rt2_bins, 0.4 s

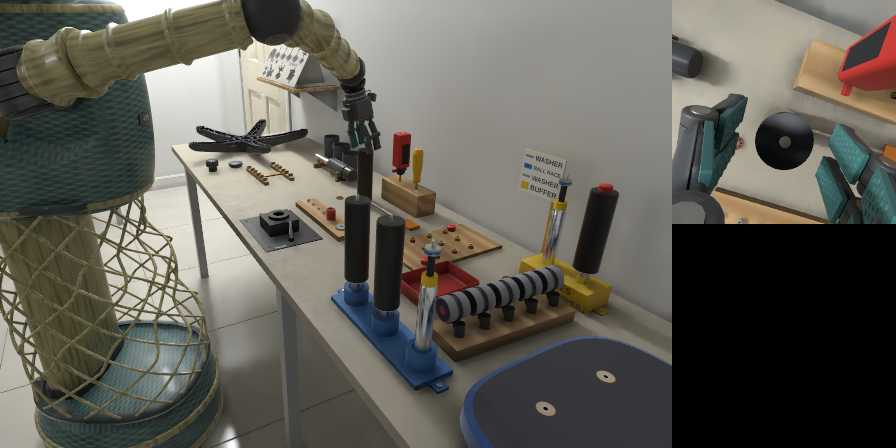R 759 276 190, 21 14 -97, 57 -82 0, 70. Base. Camera 754 -1142 561, -6 91 -42, 100 6 0

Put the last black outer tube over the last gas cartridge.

0 129 127 102 128 128 128 96 128 128 128
